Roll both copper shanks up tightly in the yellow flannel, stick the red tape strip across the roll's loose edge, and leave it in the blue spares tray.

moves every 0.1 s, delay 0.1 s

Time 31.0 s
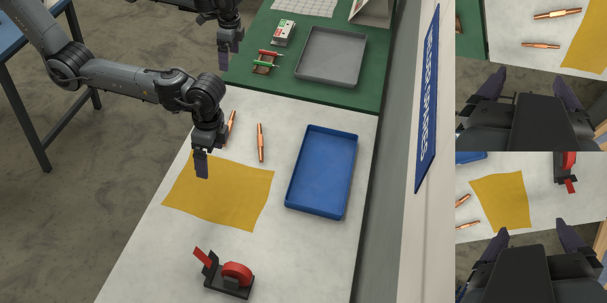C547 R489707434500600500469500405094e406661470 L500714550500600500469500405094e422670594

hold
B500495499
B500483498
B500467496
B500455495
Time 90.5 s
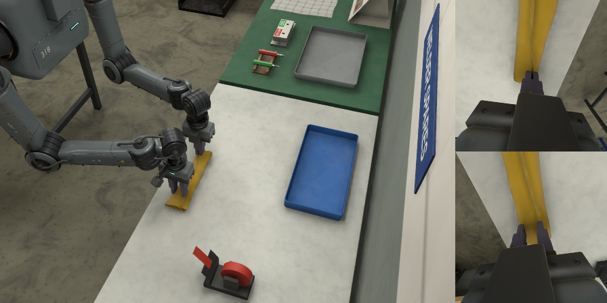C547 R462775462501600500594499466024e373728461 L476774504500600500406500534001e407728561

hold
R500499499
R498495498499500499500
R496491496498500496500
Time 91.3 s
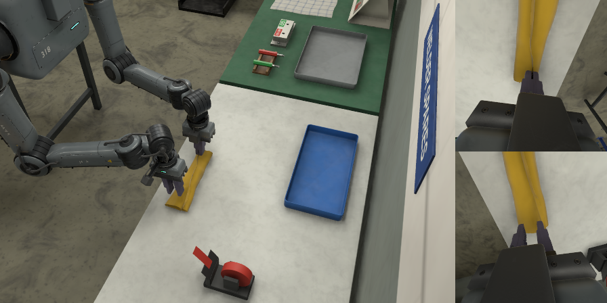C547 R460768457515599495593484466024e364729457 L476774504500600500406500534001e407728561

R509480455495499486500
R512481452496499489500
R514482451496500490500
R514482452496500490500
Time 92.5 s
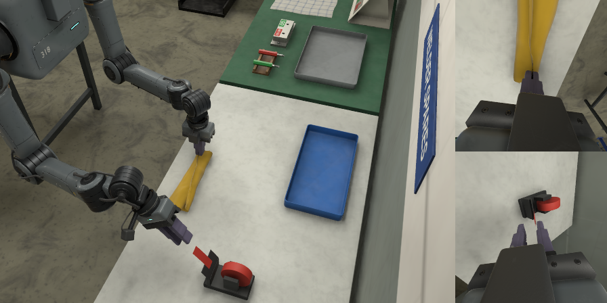C547 R474745400558579481575439475024e369728451 L476774504500600500406500534001e407728561

hold
hold
R502503499
R505507497
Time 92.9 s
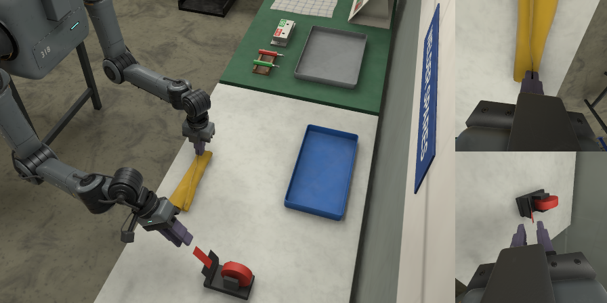C547 R474745399558579481575439475024e369728451 L476774504500600500406500534001e407728561

R508512497500499500500
R511514497
R511514497
R510513497
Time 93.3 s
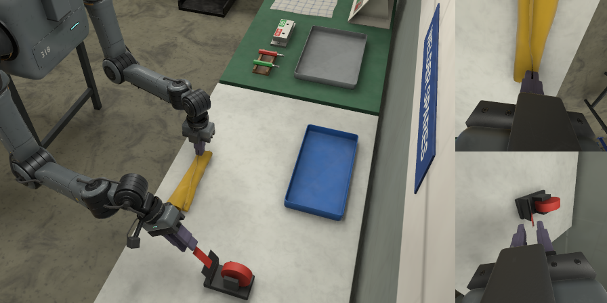C547 R478750398558579481575439475024e369728445 L476774504500600500406500534001e407728561

R507510497
R504506498
hold
hold
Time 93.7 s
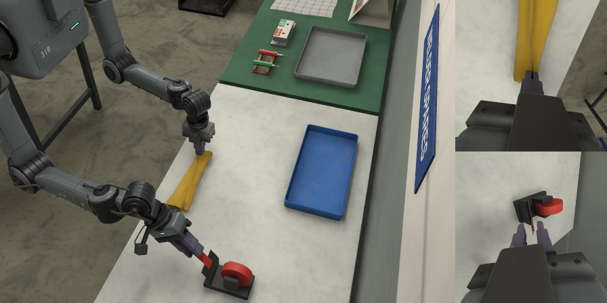C547 R481754397558579481575439475024e369727442 L476774504500600500406500534001e407728561

R500500501500500500476
hold
hold
hold
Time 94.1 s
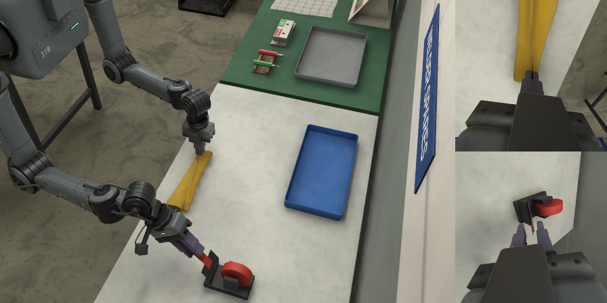C547 R481754397559579481575439475024e369727442 L476774504500600500406500534001e407728561

hold
hold
hold
hold
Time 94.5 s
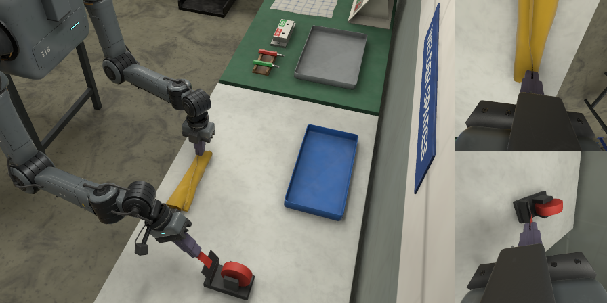C547 R481754397558579481575439475001e369727442 L476774504500600500406500534001e407728561

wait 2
R502499499
R505498498
R509496497
R511494497
R510490497
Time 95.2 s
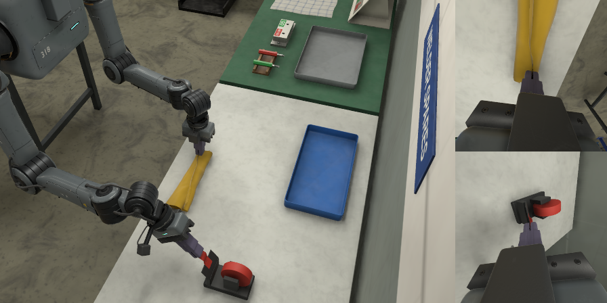C547 R483753396558579481575439475001e371727441 L476774504500600500406500534001e407728561

R506488498
R499484502
R493481509
R492486522
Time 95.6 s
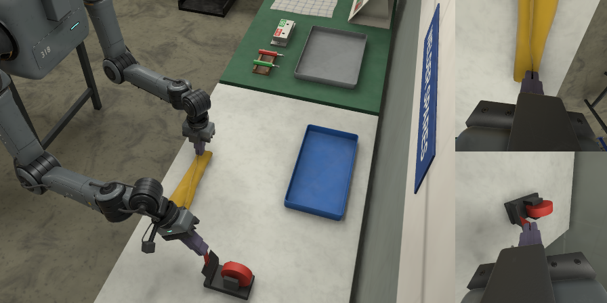C547 R485748396558579481575439475001e375726441 L476774504500600500406500534001e407728561

R495494534500500501500
R499502544501500504500
R500509549503500507500
R500514551504501511500
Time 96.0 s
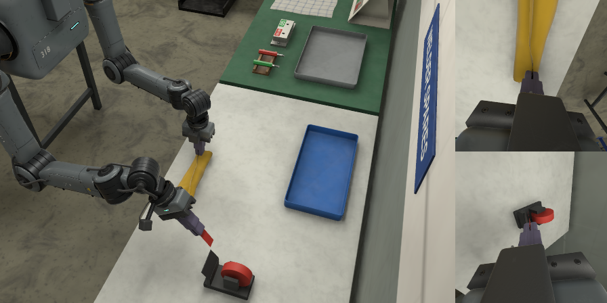C547 R483744410556580481577441475001e371727444 L476775504500600500406500534001e407728561

R499517552505501514500
R498517551505501514500
R498517552505501514500
R498517552506501515500
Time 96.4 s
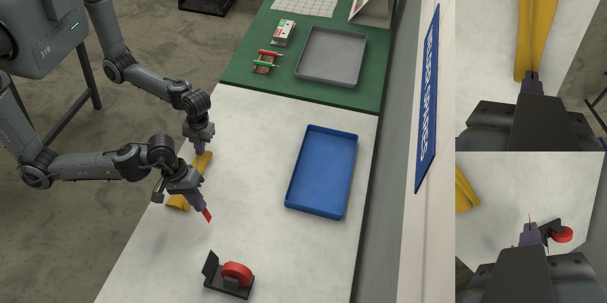C547 R482752435538592487587460470001e376727448 L476774504500600500406500534001e407728561

R498516551506501515500
R499515552505500514500
R500515550504500513500
R501515546504500511500
